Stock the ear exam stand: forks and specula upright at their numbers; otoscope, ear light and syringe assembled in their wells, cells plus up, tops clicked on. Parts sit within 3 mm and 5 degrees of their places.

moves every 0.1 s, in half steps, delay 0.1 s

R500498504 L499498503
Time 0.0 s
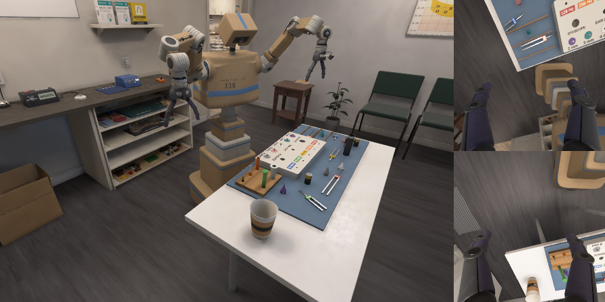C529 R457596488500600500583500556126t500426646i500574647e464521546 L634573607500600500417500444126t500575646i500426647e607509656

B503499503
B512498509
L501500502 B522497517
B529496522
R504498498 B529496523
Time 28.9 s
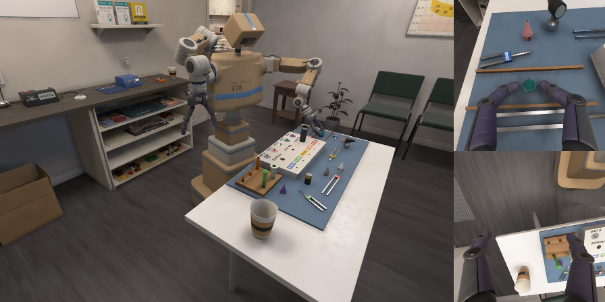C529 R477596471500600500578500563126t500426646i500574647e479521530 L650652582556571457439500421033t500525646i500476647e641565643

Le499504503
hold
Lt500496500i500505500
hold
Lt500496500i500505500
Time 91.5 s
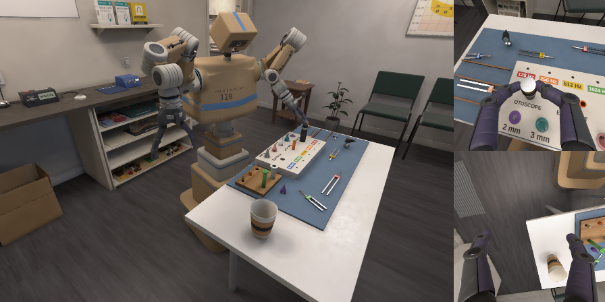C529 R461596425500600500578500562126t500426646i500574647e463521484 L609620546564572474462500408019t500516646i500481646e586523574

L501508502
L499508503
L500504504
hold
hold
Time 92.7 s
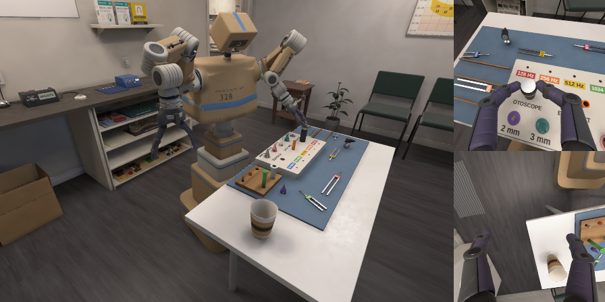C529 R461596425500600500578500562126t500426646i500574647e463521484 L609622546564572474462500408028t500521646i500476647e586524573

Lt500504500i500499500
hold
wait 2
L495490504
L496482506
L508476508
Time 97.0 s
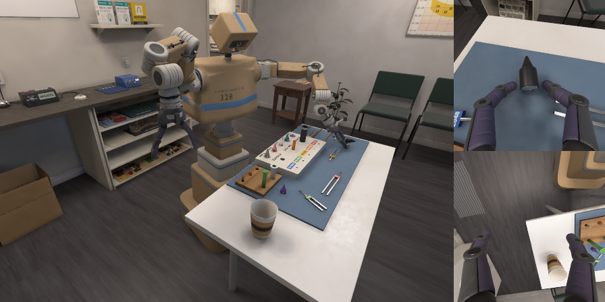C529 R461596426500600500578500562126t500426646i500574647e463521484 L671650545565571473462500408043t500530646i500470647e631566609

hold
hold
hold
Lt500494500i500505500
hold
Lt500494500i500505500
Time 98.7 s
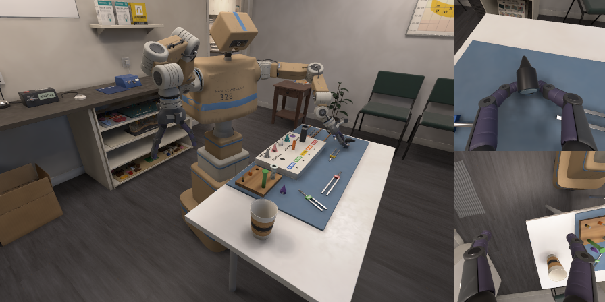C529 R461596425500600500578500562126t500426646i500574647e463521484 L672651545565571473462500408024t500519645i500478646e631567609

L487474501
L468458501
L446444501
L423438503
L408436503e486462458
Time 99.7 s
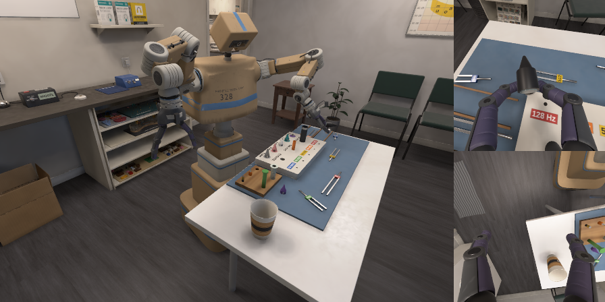C529 R461596425500600500578500562126t500426646i500574647e463521484 L635626545564571472461499408024t500519645i500478646e618541591

L400448506e388404433
L401460508e376416440
L407476507e376434449
L427490508503498501500e405464462
L452500505e446490475
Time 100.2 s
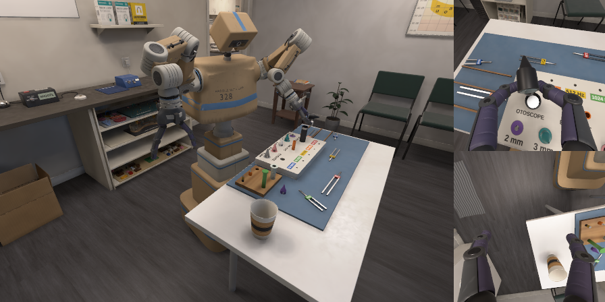C529 R460596425500600500578500562126t500426646i500574647e464521484 L612617546565571473462500408024t500519645i500478646e589522576

L476504504
L493500503
hold
hold
hold
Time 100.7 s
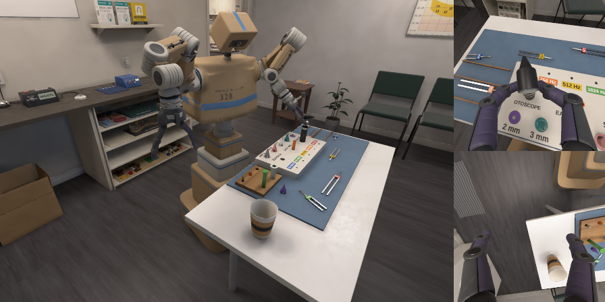C529 R461596425500600500578500562126t500426646i500574647e464521484 L609618546565571474462500407024t500519645i500478646e586522575

hold
hold
L502498504
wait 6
L500500504
L502502504
L501506502501500497500
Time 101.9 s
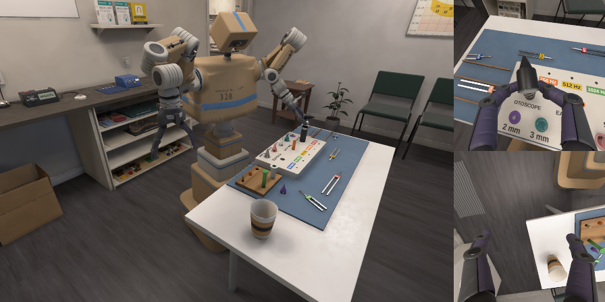C529 R461596425500600500578500562126t500426646i500574647e464521484 L609619546565571474462500408024t500519645i500478646e586522575

L499508503
L499508503
L500508504
L500510504
L499510503
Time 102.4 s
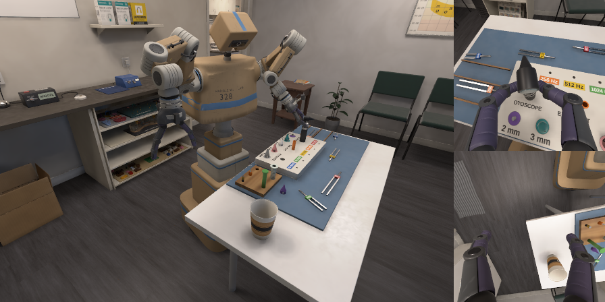C529 R461596425500600500578500562126t500426646i500574647e464521484 L609621546566571474462501407024t500519645i500478646e585525572

L501508502
L501508502
L500510504
L500512504
L500516504
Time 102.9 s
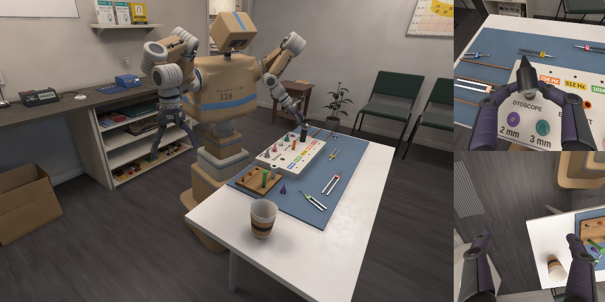C529 R460596425500600500578500562126t500426646i500574647e464521484 L609623546566570474462501407024t500519645i500478646e585527570

L500520504
L500524504
L499526503
L499530503
L502498504502500504500
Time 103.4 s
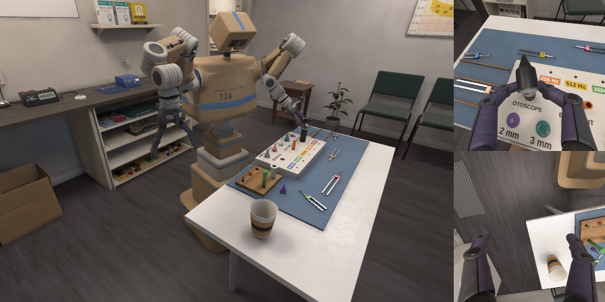C529 R460596426500600500578500562126t500426646i500574647e464521484 L609624546567569473462501408024t500518644i500478646e585528569

hold
hold
hold
hold
hold
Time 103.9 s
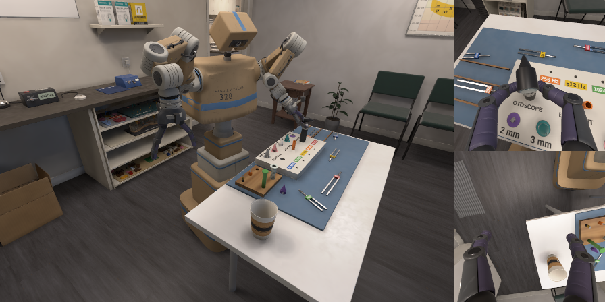C529 R461596425500600500578500562126t500426646i500574647e464521484 L610623546566570474462501408024t500518645i500478646e585527571

L499502503
L497500503499500503500
L497498503e497494503
Lt500481491i500530487e494492502
Lt500499500i500501500
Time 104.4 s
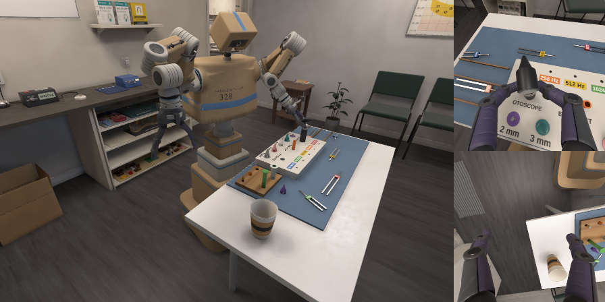C529 R461596425500600500578500562126t500426646i500574647e464521484 L609623546565571474462501408024t500519645i500478646e584526571

L499498503t500502500i500498500
L501498502500500500500t500503500i500497500
Lt500506500i500496500
Lt500507500i500496500
L500498504t500505501i500498500
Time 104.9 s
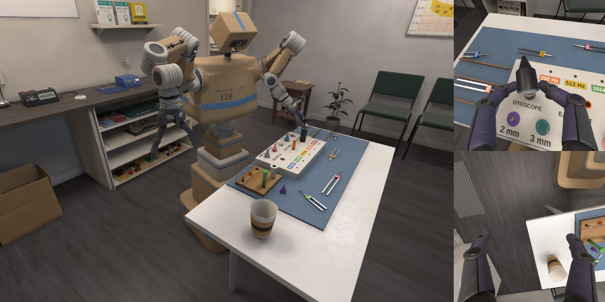C529 R461596425500600500578500562126t500426646i500574647e464521484 L609623546565571474462501408037t500526645i500473646e584526571

hold
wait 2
L493492505
L486482508
L479466516503502503500
L475450522507506506500
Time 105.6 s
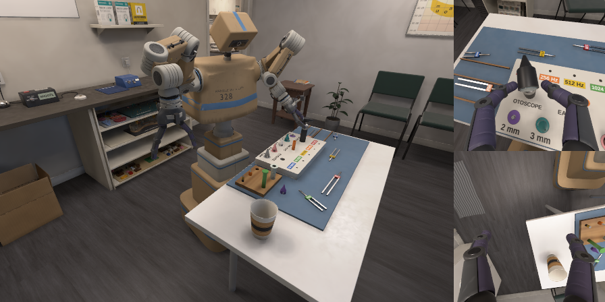C529 R461596425500600500578500562126t500426646i500574647e464521484 L607621547565571474462501408040t500528646i500472646e583522573

L480440530513514514500
L492442536518522523500
L503456542524532531500
L510474548529540537500
L515492555528546540500
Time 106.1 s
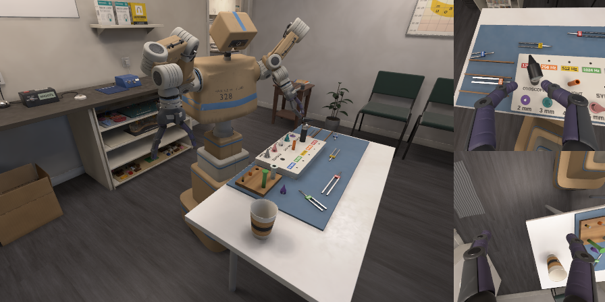C529 R461596425500600500578500562126t500426646i500574647e463521484 L604609555546585475444506417040t500528646i500472646e603512604

L522504556522542536500e605566631
L532510560514530527500e577570608
L539512560510520518500e550558590
L534510548
L527508532
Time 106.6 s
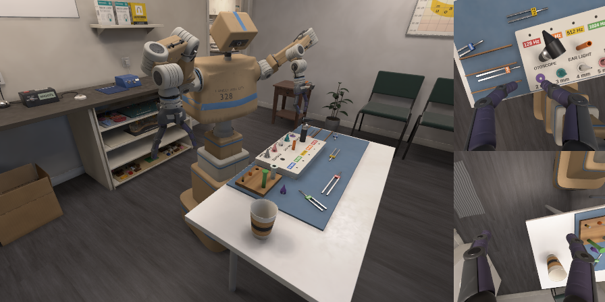C529 R461596426500600500578500562126t500426646i500574647e463521484 L611611570516597480422500437040t500528646i500472646e620527632

L515502515
L504498505500500500500
hold
hold
Lt500501500
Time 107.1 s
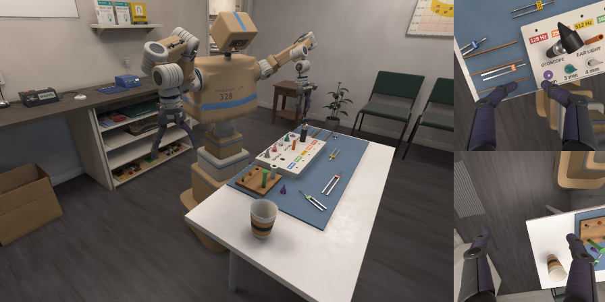C529 R461596426500600500578500562126t500426646i500574647e463521484 L613612572515597480422500438040t500528646i500472646e621529634

R499498503 Lt500507502i500493502
Lt500522504i500479504
Lt500534502i500464502
Lt500536498i500463498
Li500474496
Lt500512497
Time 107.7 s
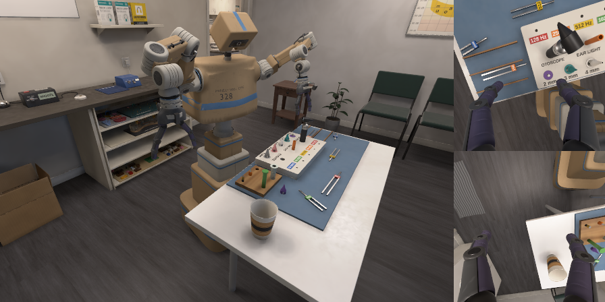C529 R461596425500600500578500562126t500426646i500574647e463521484 L613612572515597480422500438117t500568648i500434649e621528634

hold
hold
L503498501t500495500i500505500
L506498498t500488500i500512500
L508498494500498500500t500488500
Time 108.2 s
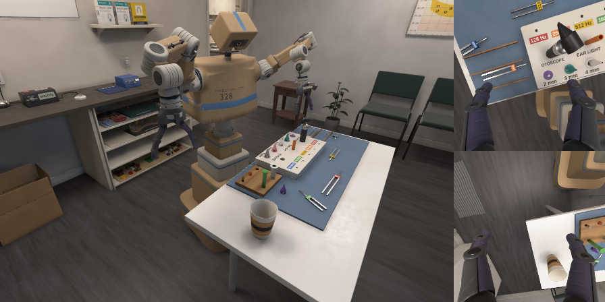C529 R461596425500600500578500562126t500426646i500574647e463521484 L614612572515597480422500438125t500571647i500430647e621529634

L512496493501498502500t500491499i500510499
L520496491501496502500t500494499i500510499
L526498489502496504500t500495500i500511500
L529500487500494504500t500494500i500512500
L533500486500494504500t500493500i500512497
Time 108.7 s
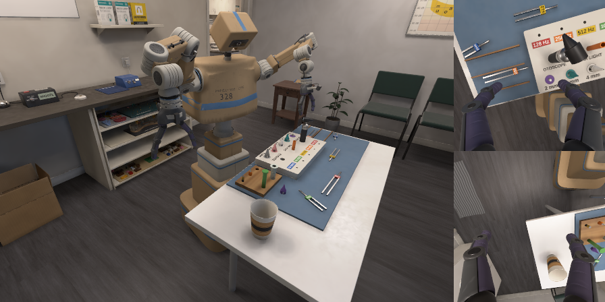C529 R461596425500600500578500562126t500426646i500574647e463521484 L619611569514597482424499435093t500557646i500448647e622530633

L536502489502494504500t500492500i500512493
L542502491502494504500t500492500i500513486
L543504493502492504500t500492498i500512487
L541506495502492504500t500492495i500511492
L541510500502492504500t500492491i500510496
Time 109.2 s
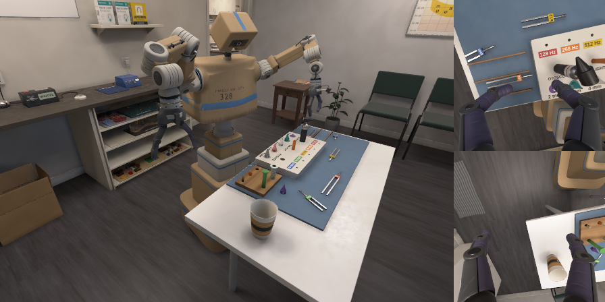C529 R461596425500600500578500562126t500426646i500574647e463521484 L629613566510598484428496431059t500544645i500469632e624532630

L541512504502492504500t500490488i500510499
L542514506502492504500t500489489i500511499
L538516508502492504500t500491493i500505500
L537516510502492504500t500494497i500505500
L536518513502494504500t500495499
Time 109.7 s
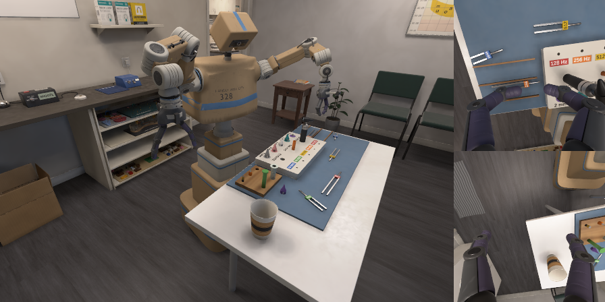C529 R461596425500600500578500562126t500426646i500574647e463521484 L640617567507599487434494426030t500528630i500482630e626536628

L537518515503494503500t500495500
L538520516503492501500t500493500
L535520515503492501500
L534522518503492503500t500496500e511528491
L532522519503494503500t500496500e511530491
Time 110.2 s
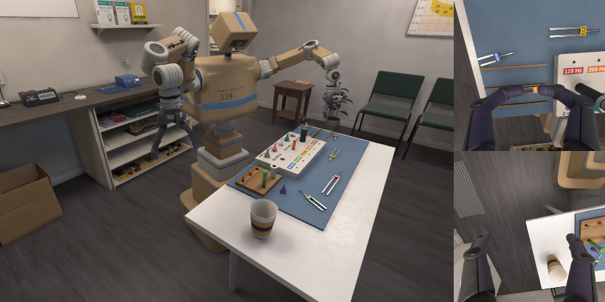C529 R461596425500600500578500562126t500426646i500574647e463521484 L650623571505599490438495421019t500520630i500484630e628540627

L532524519503494501500t500501500
L529524518503494501500t500497498i500507497
L530524520503492501500t500498500i500501500
L530524520503492501500t500495498i500506497
L530524520503494501500t500499501i500497501
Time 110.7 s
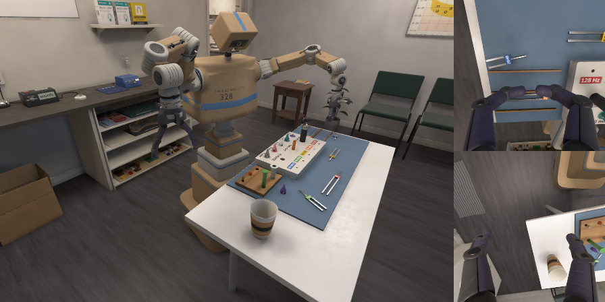C529 R461596425500600500578500562126t500426646i500574647e463521484 L658630575502600493444495418012t500516629i500487629e629545625

L528526520503494501500e508528483
L528526520503492501500i500496502
L527526521503492501500
L527526521503494501500
L527528521504494500500
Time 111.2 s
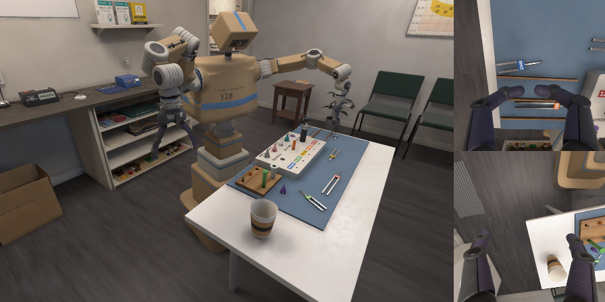C529 R461596426500600500578500562126t500426646i500574647e464521484 L666638580501600495449496414014t500516630i500485630e631551622

L526528519504494500500
L523526518504494500500e504530474
L521524519502492499500
L517522519502494499500
L516520517503494501500
